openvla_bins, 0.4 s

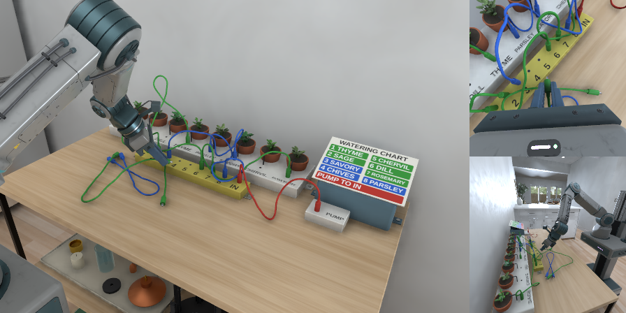R -205 8 1070, 50 66 56, 25 51 -82, 12. Base. Camera 625, 4 -86 -51

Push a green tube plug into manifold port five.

128 123 112 125 185 209 0 128 128 128
